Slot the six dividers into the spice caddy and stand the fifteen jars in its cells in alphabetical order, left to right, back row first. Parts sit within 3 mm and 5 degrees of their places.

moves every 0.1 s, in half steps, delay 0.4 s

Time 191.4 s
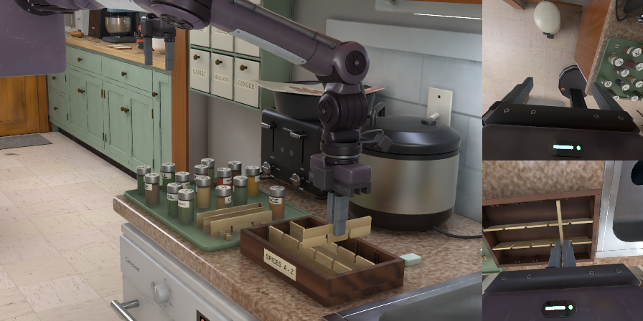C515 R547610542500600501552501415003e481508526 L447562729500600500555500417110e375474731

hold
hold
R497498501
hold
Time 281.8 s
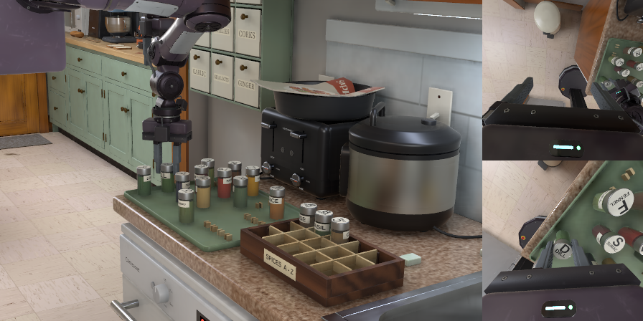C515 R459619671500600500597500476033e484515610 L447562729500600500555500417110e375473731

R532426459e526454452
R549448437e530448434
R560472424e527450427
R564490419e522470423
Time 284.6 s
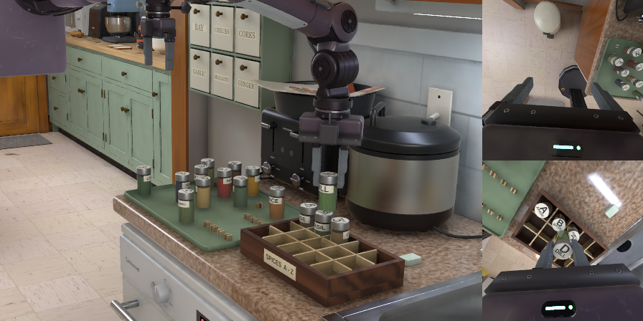C515 R545595566499600501597501476033e484498531 L447562729500600500555500417110e375474731

R511502483
hold
hold
hold
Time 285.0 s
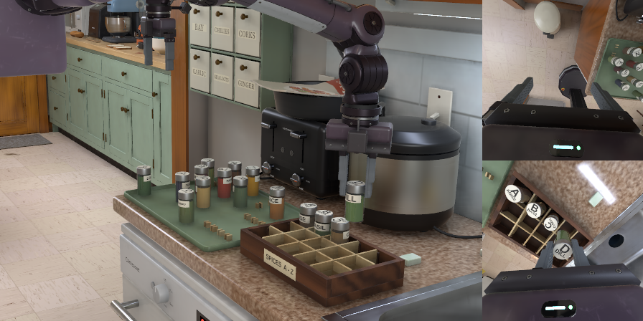C515 R555595555499600500597501476033e487499535 L447562729500600500555500417110e375474731

R495518502
R495542502
R497562501
R498568499
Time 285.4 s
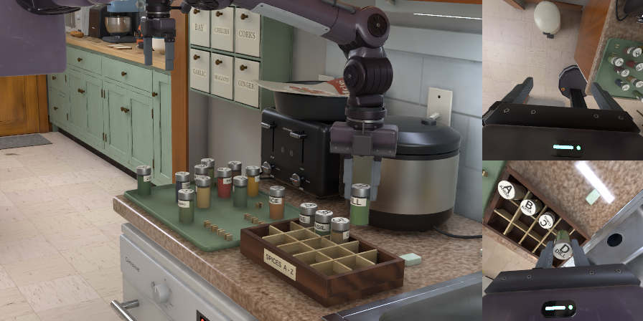C515 R556596554500600500597500476033e487501536 L447562729500600500555500417110e375474731

R496556501
R496538501
R496518501
hold
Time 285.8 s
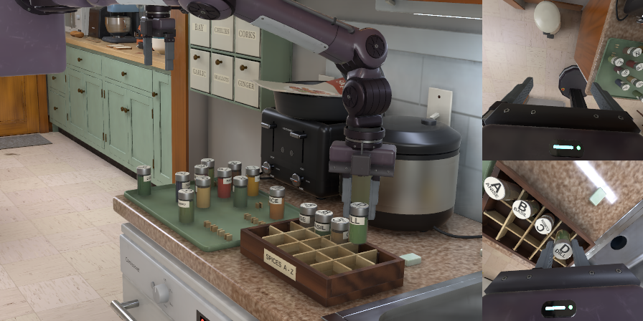C515 R556607554499600500597501476033e488504539 L447562729500600500555500417110e375474731

hold
hold
R496500499
R496502499
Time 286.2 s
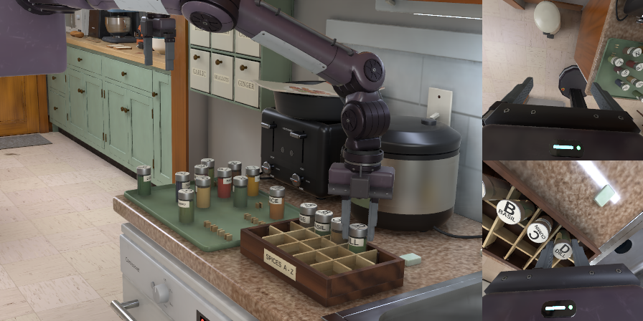C515 R556615554500600500597500476033e490509542 L447562729500600500555500417110e374474731

R496502501
R495502502498500499510
R496500501498500499509
hold
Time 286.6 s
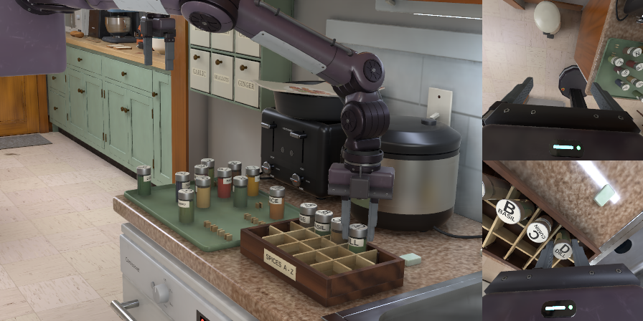C515 R556615554500600500597500476033e490509542 L447562729500600500555500417110e375474731

hold
R496498501
hold
hold
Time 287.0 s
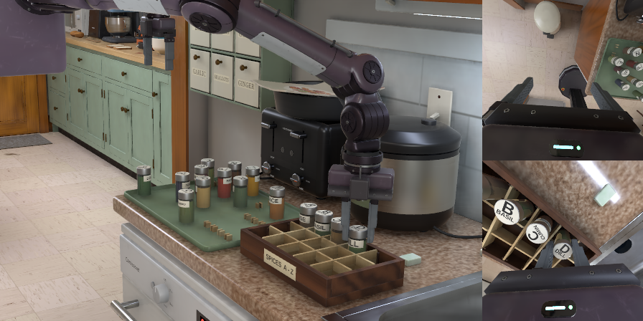C515 R556616554500600500597500476039e490510542 L447562729500600500555500417110e375474731

hold
hold
R496472501
R494448504500500500506
R484440522
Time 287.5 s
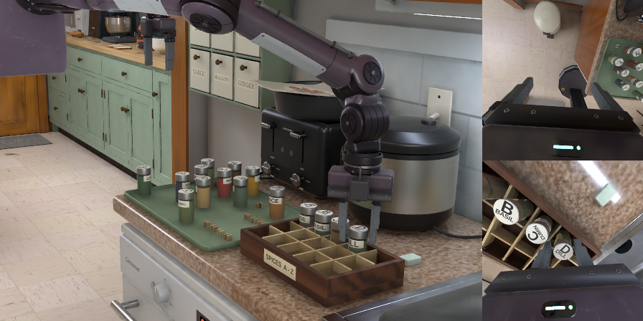C515 R556616554500600500597500476042e490510542 L447562729500600500555500417110e375474731

R471446545
R458466570
R446488589
R444498595
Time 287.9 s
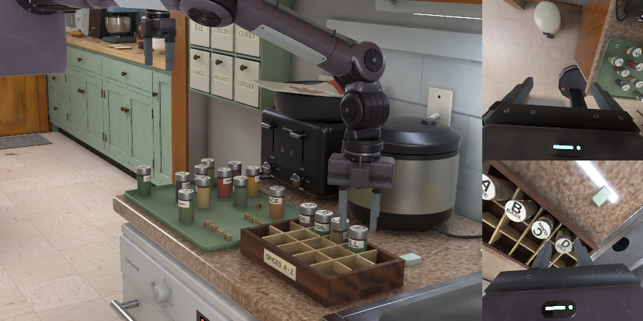C515 R554607556500600500597500476042e488505538 L447562729500600500555500417110e375474731

R444498595
R444498595502500501500e515496524
R442498594e516496531
R443498592e517500540
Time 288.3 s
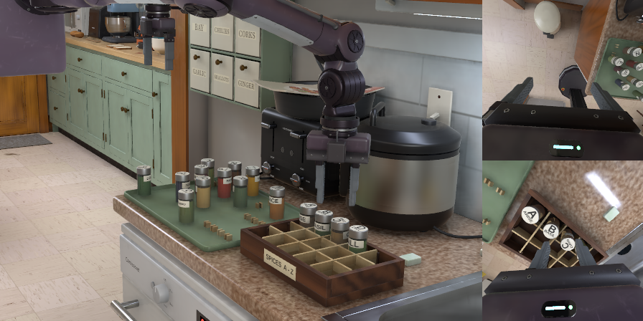C515 R546603571500600499597500476048e487504536 L447562729500600500555500417110e375474731

R442498594e521502546
R444498595e521504552
R442498594e519504560
R445498593
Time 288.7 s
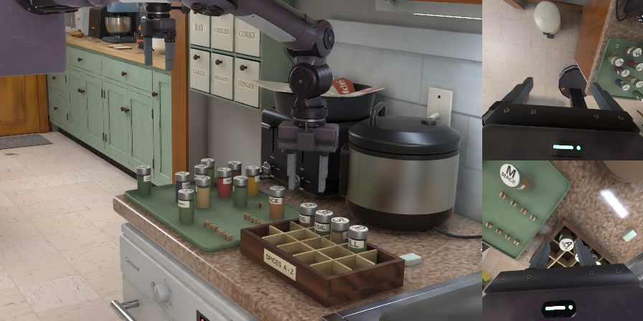C515 R534603592500600500597500476048e489503540 L447562729500600500555500417110e375474731

R445498593
R443498592
R443498592
R445498593e505504585
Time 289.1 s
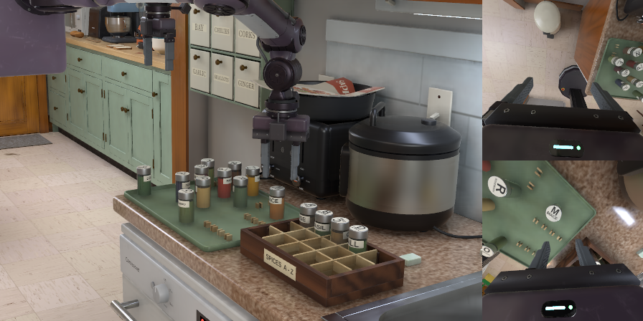C515 R522603613500600500597500476048e493504550 L447562729500600500555500417110e375474731

R443500592e501504590
R445498593e494506592
R446498591
R446498591
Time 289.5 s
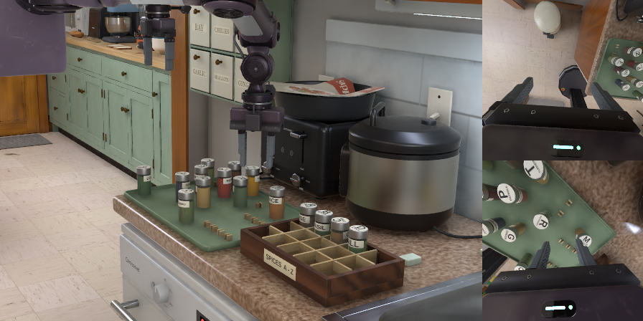C515 R508603637500600500597500476048e496506570 L447562729500600500555500417110e375473731

R444502588e475504593
R451500582e470494589
R457500572e467498578
R460506562e466510569
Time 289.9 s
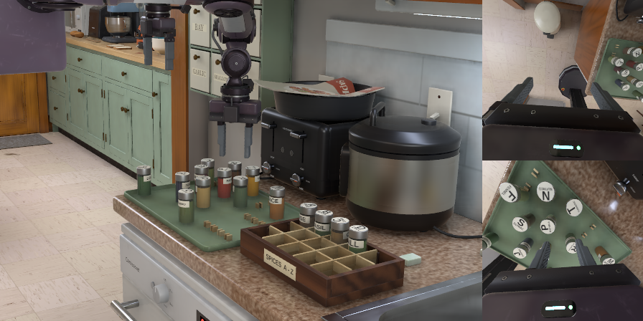C515 R496603658500600499597500476048e493507589 L447563729500600500555500417110e375473731

R464514557e463516561
R473522544
R482526527
R490518511
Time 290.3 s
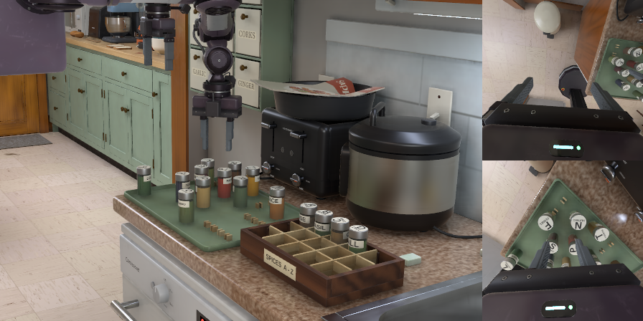C515 R487604673500600499597500476048e488507603 L447563729500600500555500417110e375473731

hold
hold
hold
hold
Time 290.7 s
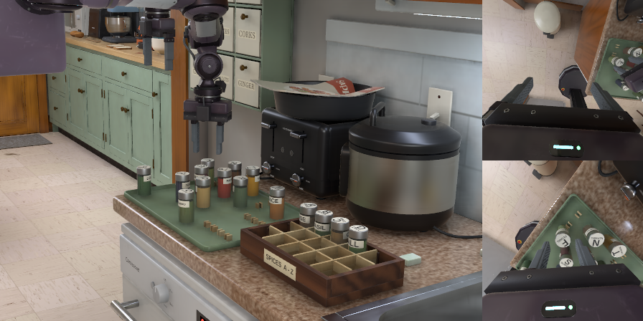C515 R482609683500600499597500476048e481511614 L447562729500600500555500417110e375474731

hold
R499498496
R503500492
hold
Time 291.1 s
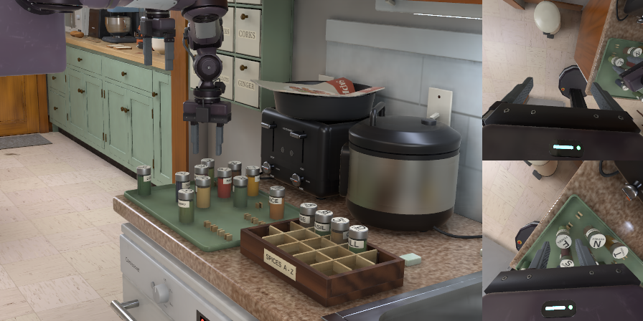C515 R482609683500600500597500476048e482511614 L447562729500600500555500417110e375474731

hold
hold
hold
R498518495
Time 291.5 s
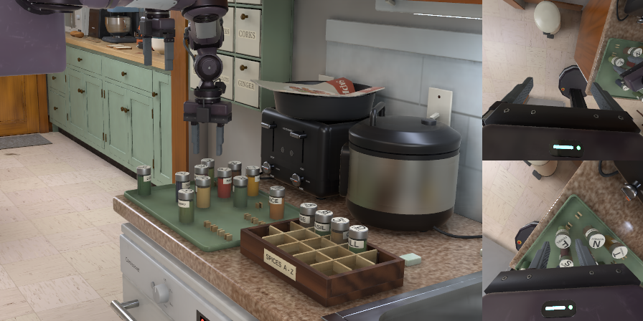C515 R482609682500600500597500476048e482511614 L447562729500600500555500417110e374474731

R498540495
R497544497
R497534497
R499518496
hold
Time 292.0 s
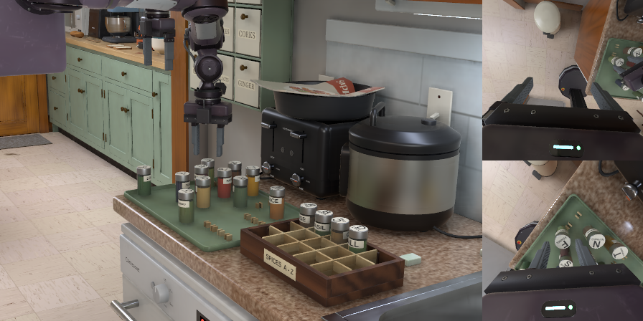C515 R482611682500600500597500476048e482512614 L447562729500600500555500417110e375474731

hold
R499498496500500500474
hold
hold
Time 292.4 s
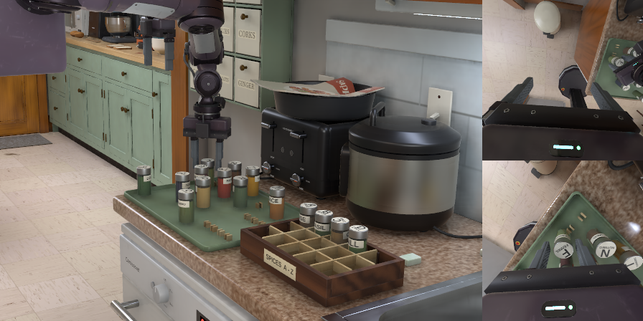C515 R482619682500600500597500476048e480517615 L447562729500600500555500417110e375474731

hold
hold
hold
hold
hold
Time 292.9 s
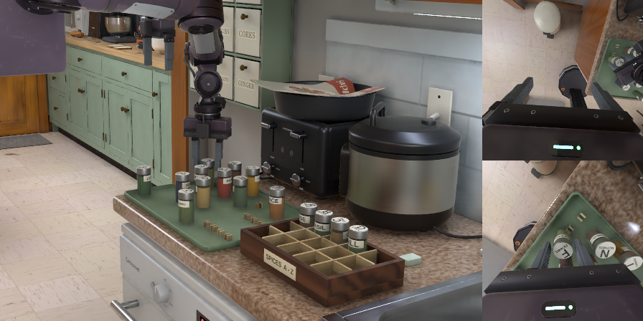C515 R482619682500600499597500476037e480517615 L447562729500600500555500417110e375474731

R499474497
R499448496
R505424485e518456481
R514412469e526446469
R529426443500500500500e534444448
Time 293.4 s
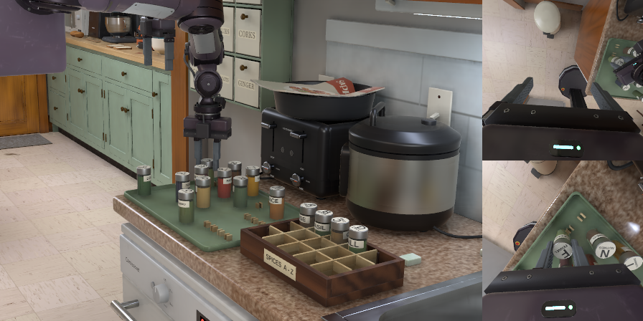C515 R482619682500600499597500476032e480517615 L447562729500600500555500417110e375474731

R541454421e538452431
R551478408e535468421
R554490405e530484417
R553496402e523492419
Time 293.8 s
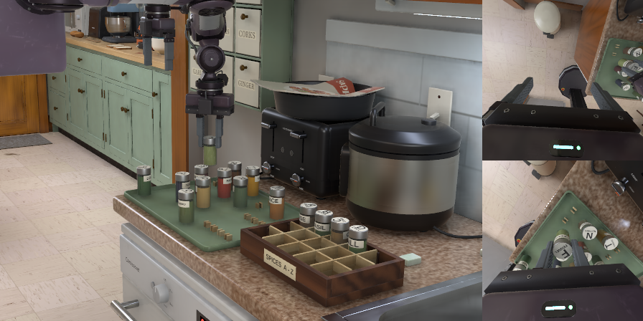C515 R485602678501600500597499476032e485507610 L447562729500600500555500417110e374474731

R553496402e517492419
R552496404e511488417
R552496404
R552496404
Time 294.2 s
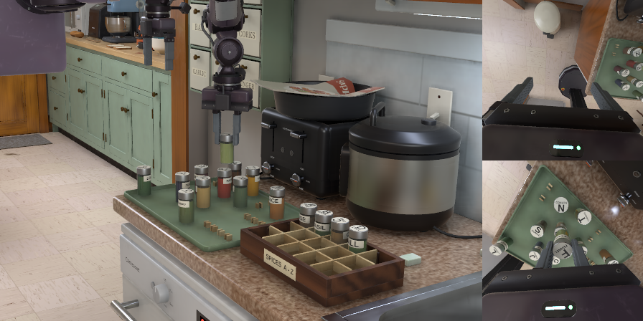C515 R498597655500600500597500476032e494499587 L447562729500600500555500417110e375473731

R552496404
R552496404
R552496404
R554496405
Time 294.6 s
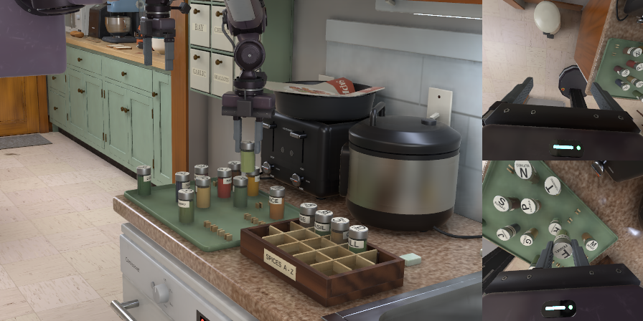C515 R508597637500600500597500476032e495497572 L447562729500600500555500417110e374474731

R552496404
R552496404
R551494406e487498465
R551494406e488496470
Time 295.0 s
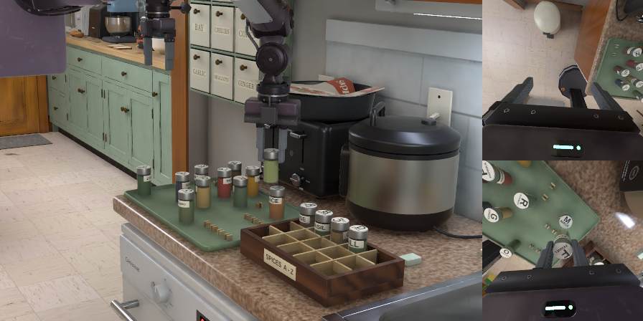C515 R522596613500600500597500477032e493498551 L447562729500600500555500417110e374474731

R551496406e488498474
R551496406
R551494406
R549494405
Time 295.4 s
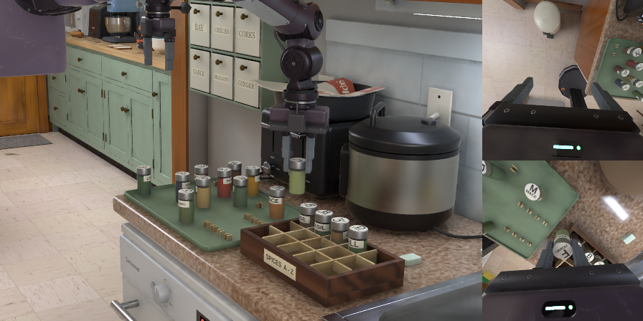C515 R534596592500600500597501476032e489497540 L447562729500600500555500417110e375474731

R549496407
R547496411
R546496415
R540496425
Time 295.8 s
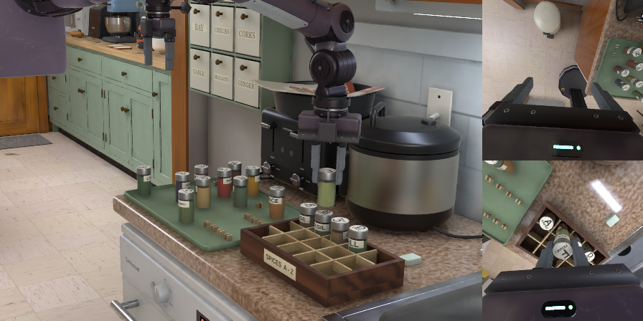C515 R545595573499600500597501476032e487498536 L447562729500600500555500417110e374474731

R534496436
R527500448
R519504460
R508502479
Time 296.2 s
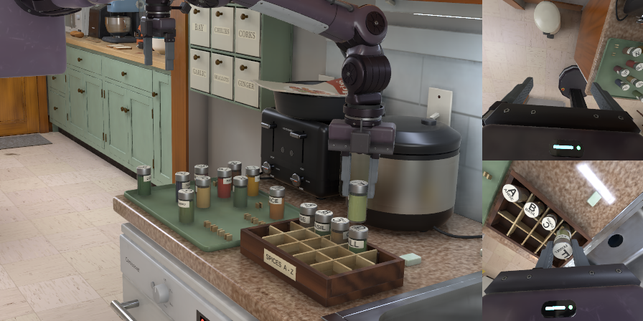C515 R556595553499600501597501476032e487500536 L447562729500600500555500417110e375474731

hold
R494498500
hold
R494500500
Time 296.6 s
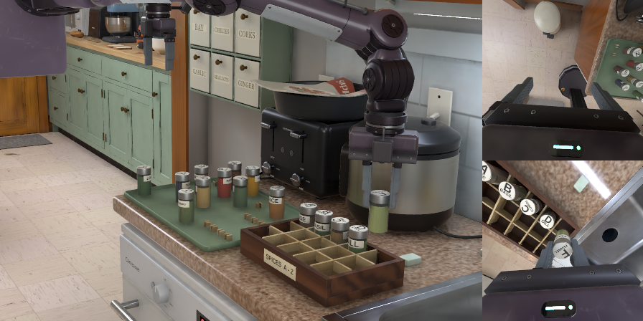C515 R563596542500600501597500476032e490503543 L447562729500600500555500417110e374474731

R494518500
R494540500
R496558499e510550531
R496568501e509560539
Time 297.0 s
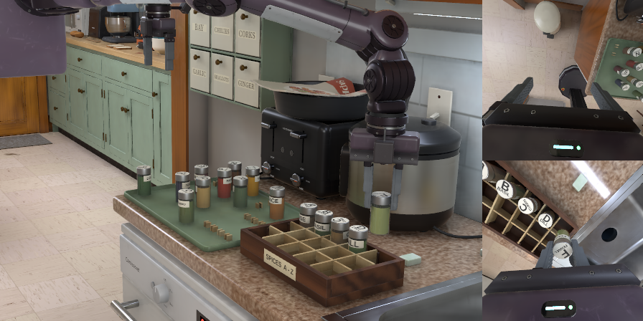C515 R563596542500600500597500476032e490503543 L447562729500600500555500417110e374474731

R494560500
R494538500
R493516502
hold
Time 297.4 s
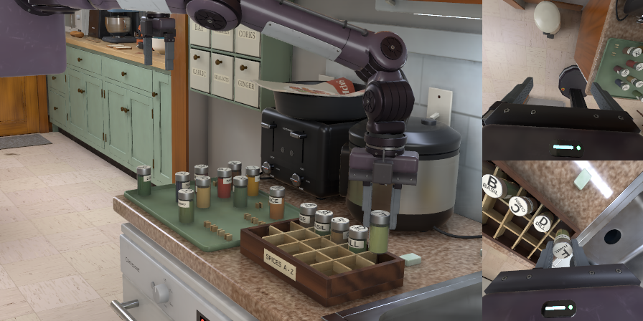C515 R563607542500600500597501476032e491509545 L447562729500600500555500417110e375474731

hold
R494496500
hold
hold
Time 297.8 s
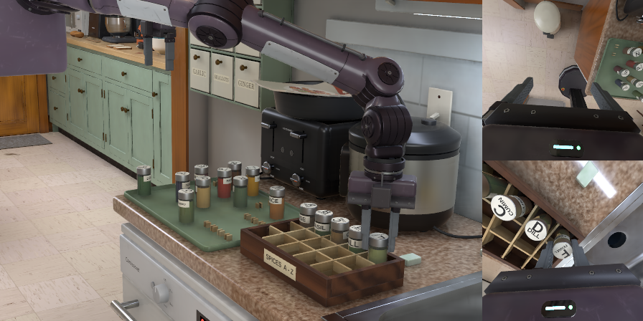C515 R563615542500600500597500476032e492516550 L447562729500600500555500417110e374474731

R492496504
R490496505
R490498503
R491500501
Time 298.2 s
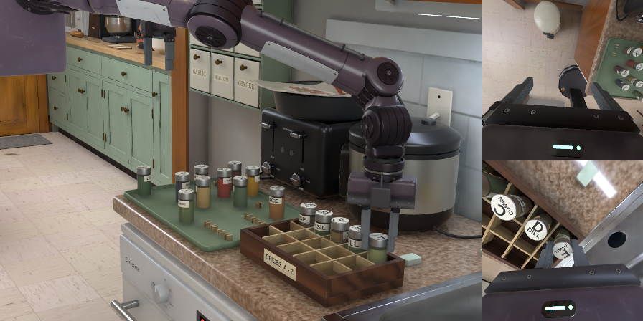C515 R563615542500600500597500476032e492516550 L447562729500600500555500417110e375474731

R493500502
R494500500498500499510
hold
hold
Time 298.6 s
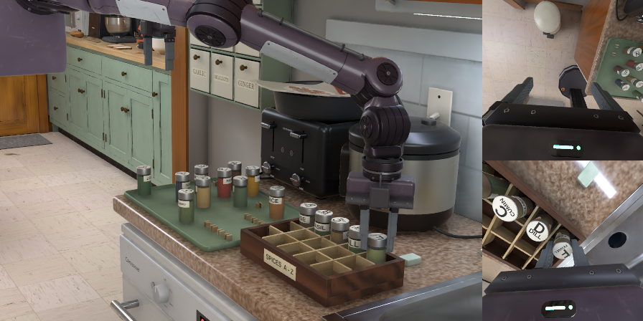C515 R562615542500600500597500476032e492516549 L447562729500600500555500417110e375474731

hold
hold
hold
R495496502
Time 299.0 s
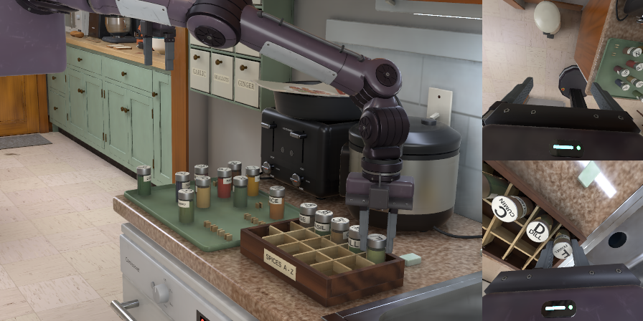C515 R562616542500600500597500476035e491516549 L447562729500600500555500417110e375474731

hold
hold
hold
hold
hold
